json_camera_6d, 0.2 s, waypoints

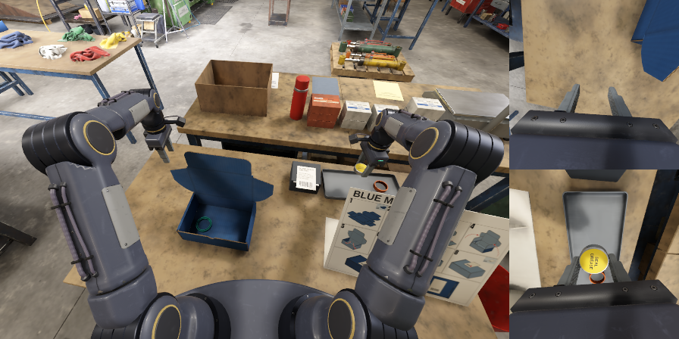R 418 -4 793, 0 64 77, 2 -77 64, 50. L -326 -58 772, 0 64 77, 0 77 -64, 50. Base. Head 0 50. Camera 737, 0 -64 -77
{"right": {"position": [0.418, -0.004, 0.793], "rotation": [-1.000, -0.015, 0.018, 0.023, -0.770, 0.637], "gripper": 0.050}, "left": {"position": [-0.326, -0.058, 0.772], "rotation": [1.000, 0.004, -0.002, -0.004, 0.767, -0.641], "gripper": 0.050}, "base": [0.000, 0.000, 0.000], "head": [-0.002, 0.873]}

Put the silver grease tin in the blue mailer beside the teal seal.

{"right": {"position": [0.358, 0.008, 0.766], "rotation": [-0.998, -0.042, 0.040, 0.058, -0.763, 0.644], "gripper": 0.040}, "left": {"position": [-0.326, -0.058, 0.772], "rotation": [1.000, 0.003, -0.003, -0.004, 0.768, -0.640], "gripper": 0.050}, "base": [0.000, 0.000, 0.000], "head": [-0.002, 0.873]}
